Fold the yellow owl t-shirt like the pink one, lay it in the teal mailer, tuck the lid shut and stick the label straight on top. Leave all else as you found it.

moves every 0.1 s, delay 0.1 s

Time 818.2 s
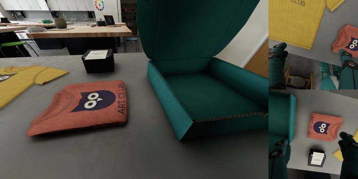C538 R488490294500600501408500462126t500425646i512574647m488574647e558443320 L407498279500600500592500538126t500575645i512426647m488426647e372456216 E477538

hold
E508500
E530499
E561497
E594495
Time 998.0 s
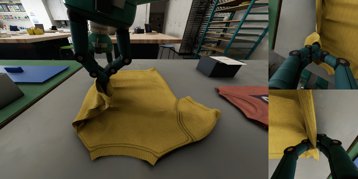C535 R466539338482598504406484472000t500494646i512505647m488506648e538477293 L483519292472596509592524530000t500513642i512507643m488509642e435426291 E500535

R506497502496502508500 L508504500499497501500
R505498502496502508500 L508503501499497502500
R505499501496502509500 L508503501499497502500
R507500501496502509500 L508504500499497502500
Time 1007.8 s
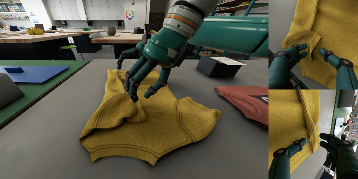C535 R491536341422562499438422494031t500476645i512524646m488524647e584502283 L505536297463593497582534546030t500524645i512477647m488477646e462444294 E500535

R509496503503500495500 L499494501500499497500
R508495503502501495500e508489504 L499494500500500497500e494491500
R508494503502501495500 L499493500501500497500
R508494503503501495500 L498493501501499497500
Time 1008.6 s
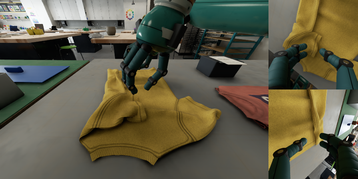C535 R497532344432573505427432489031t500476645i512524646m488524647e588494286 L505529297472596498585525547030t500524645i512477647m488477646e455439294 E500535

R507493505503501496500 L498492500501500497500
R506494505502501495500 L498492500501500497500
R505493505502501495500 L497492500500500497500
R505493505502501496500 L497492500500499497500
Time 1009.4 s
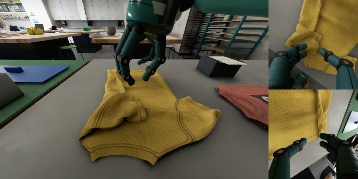C535 R502527348441580511419442487031t500476645i512524646m488524647e589487288 L503523298481598498586518549030t500524645i512477647m488477646e447434294 E500535

hold
hold
R501500498500498497500 L500500497500500499500
R503500497500496494500 L501500493500499497500
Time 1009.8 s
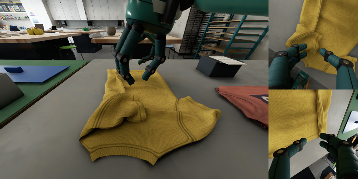C535 R503527348441580511419443487031t500476645i512524646m488524647e589487288 L503523297481598498586518549030t500524645i512477647m488477646e447434294 E500535

R505500495500494492500 L501501488501498496500
R506500494500493490500 L501502485501498496500
R507501494500492489500 L502503485500498495500
R507501494500492489500 L502504485500497495500
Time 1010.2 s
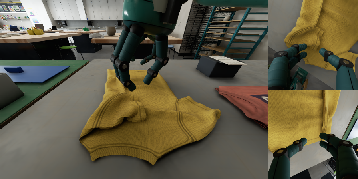C535 R505527346451587506414454479031t500476645i512524646m488524647e587484290 L504523292487599499585512551030t500524645i512477647m488477646e445433294 E500535

R506502493499492489500 L501505486500497495500
R505502493499491489500 L501505487501497495500
R505502494500491489500 L501506487500498495500
R504503494500492489500 L502507487500498495500
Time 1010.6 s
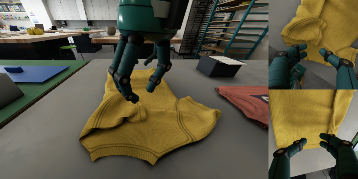C535 R508528343468595500411470466031t500476645i512524646m488524647e583479292 L505526285495600499584504555030t500524645i512477647m488477646e442433294 E500535

R504504494500492489500 L502508487500497496500
R504505493501492489500 L501508488500497497500
R503507492501492489500 L502510489500496498500e506501500
R503510492502491490500 L502513488500496499500
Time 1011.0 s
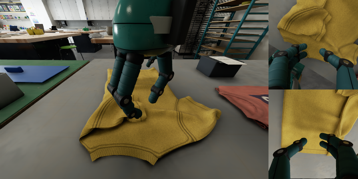C535 R510530340482598498411483457031t500476645i512524646m488524647e580477294 L505529281500600499581501558030t500524645i512477647m488477646e442434294 E500535

R503512493502491490500 L502514490500496500500
R502515494502492490500 L501516492500496500500
R501515497501494493500 L501516495
R500516499501497496500 L500517497500499500500
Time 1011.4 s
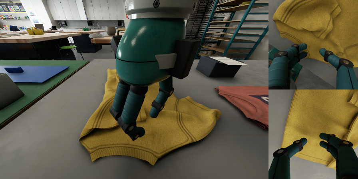C535 R512536337497600500416497446031t500476645i512524646m488524647e576477295 L506536277500600500578500563030t500524645i512477647m488477646e446437295 E500535

R500517499500498498500 L500518498500499500500
R500517500500499499500 L500518499
R500513500e499503500 L500514500
R500510500 L500510500
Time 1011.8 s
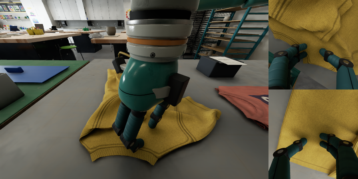C535 R512543337500600500418500443031t500476645i512524646m488524647e573480294 L506543276500600499577500564030t500524645i512477647m488477646e448442296 E500535

R500505500 L500505500
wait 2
Ri500500501 Lt500500501
Rm500500501
R501503501
R501503503
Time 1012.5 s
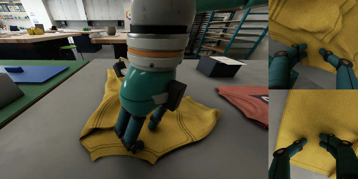C535 R511544337500600500418500443030t500476645i512523646m488523646e573480295 L506545276500600500577500564030t500524645i512477647m488477646e448444296 E500535

R501503505t500500501
R501503507 Lt500501500
R501503508
R500504508
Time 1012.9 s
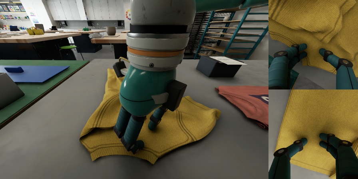C535 R512544339500600500418500443029t500477646i512523647m488523647e572480295 L506545276500600500577500564030t500524645i512477647m488477646e448444296 E500535

R500504507
R501504508 Lt500501501
R501504508
R501504507t500498500
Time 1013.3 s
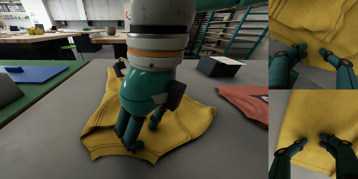C535 R512544343500600500418500443029t500477646i512523647m488523647e570479295 L506545276500600500577500564030t500524646i512477647m488477646e448444297 E500535

R501504506
R501504505
Rt500498500
Rm500501500
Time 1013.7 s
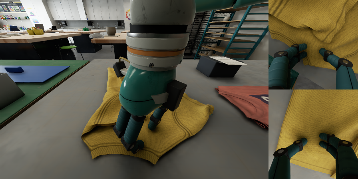C535 R511544344499600500418499443029t500476645i512523647m488523647e568479296 L506545276500600500577500564030t500524646i512477647m488477646e448444297 E500535

hold
Lt500501500
R501502502t500496501i500502500m500503500 L500501500t500506500i500496500m500496500
R501496501i500503500 L500495500t500510500i500493500m500492500
R501489500t500496501 L499487501t500511500
R502478497t500498500 L499476503t500506500
R504472493t500501500i500500499 L498471504500501500500t500501500e491478494
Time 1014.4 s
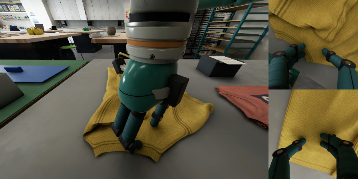C535 R512542344500600500417500444036t500473646i512525647m488525647e569478295 L506542276500600500577500564044t500532646i512472647m488471646e447442296 E500535

R508475489i500499500m500499500 L496472507500505500500t500498500
R512483486 L494477511500510500500
R517489483 L492481517499512500500t500498500
R521489481 L491482522499512500500
